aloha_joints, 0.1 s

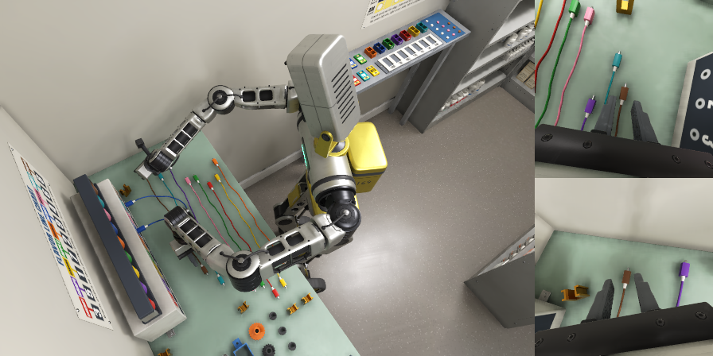R joints 88 10 -118 51 -117 65 -83, 669 -192 71, 49 -41 -77, -64 -77 0, 33. L joints 89 24 -108 76 -91 97 -9, 472 197 70, -20 37 -91, 88 48 0, 25. Torso joints 457. Base. Camera 349 559 1277, -11 -47 -88, -99 14 5
[1.549, 0.413, -1.884, 1.331, -1.583, 1.685, -0.154, 0.23, 1.531, 0.179, -2.057, 0.899, -2.046, 1.132, -1.456, 0.30, 0.457, 0.000, 0.000, 0.000]

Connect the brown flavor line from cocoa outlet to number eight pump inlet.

[1.531, 0.421, -1.892, 1.332, -1.595, 1.666, -0.156, 0.23, 1.505, 0.163, -2.059, 0.852, -2.048, 1.110, -1.468, 0.30, 0.457, 0.000, 0.000, 0.000]
